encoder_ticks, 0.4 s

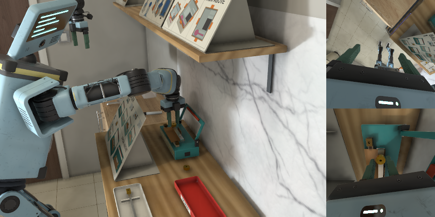R joints 124 31 -122 63 -68 72 130, 629 -295 101, 0 0 -100, 97 -24 0, 31. L joints 148 34 -85 87 -61 115 -120, 451 193 455, 0 0 -100, 0 -100 0, 110. Torso joints 438. Base. Camera -401 -1426 799, 60 70 -38, 74 -67 -5
3459,2397,661,2761,1269,2863,3525,31,3730,2440,1079,3033,1359,3353,682,110,438,0,0,2048

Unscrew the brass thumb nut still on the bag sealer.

3465,2392,636,2758,1293,2847,3911,31,3731,2440,1079,3033,1359,3353,683,110,438,0,0,2048
